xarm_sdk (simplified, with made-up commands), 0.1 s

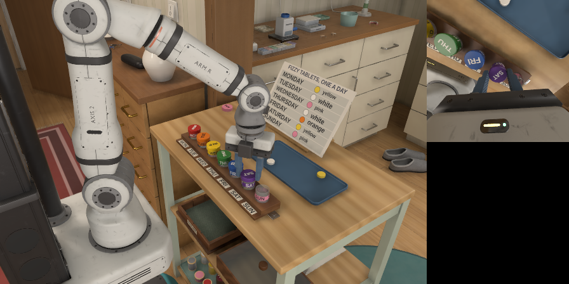R 372 -150 63, 0 0 -100, 58 -82 0, 40. Base. Camera -87 -713 627, 45 71 -54, 84 -54 -2
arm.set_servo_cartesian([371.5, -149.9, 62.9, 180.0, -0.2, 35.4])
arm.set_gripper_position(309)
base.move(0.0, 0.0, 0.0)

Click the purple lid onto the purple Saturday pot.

arm.set_servo_cartesian([371.6, -149.9, 54.7, 180.0, -0.1, 35.4])
arm.set_gripper_position(232)
base.move(0.1, 0.0, 0.0)
